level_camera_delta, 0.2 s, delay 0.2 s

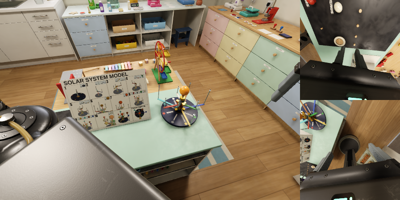R 327 209 167, 0 100 0, 81 0 -59, 110. L -528 543 297, 23 97 2, -11 0 99, 30. Base. Head 36 48. Camera 681, 0 74 67, 100 0 0

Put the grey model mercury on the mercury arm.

R500500501 L391527446501472498500 B500500500
